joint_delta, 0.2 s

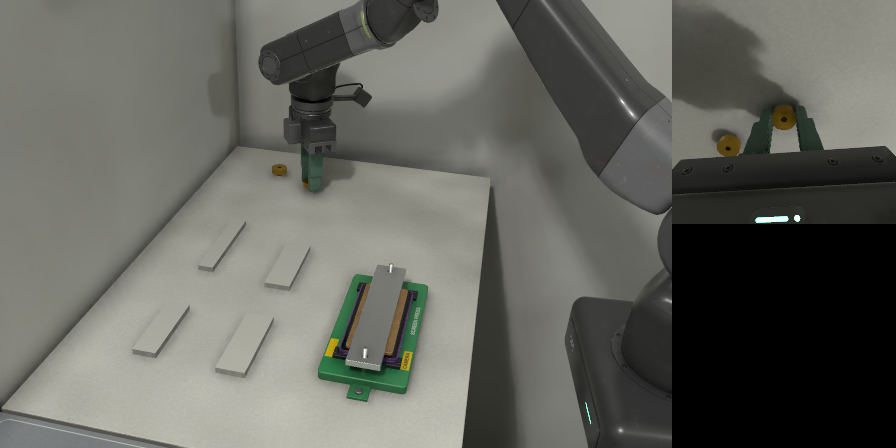R joints 32 60 58 0 62 -60, 574 -394 17, 0 0 -100, -48 88 1, 25. Torso joints 467. Camera 401 703 566, 10 -86 -50, -99 -13 3

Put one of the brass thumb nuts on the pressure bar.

R496462508500529469485
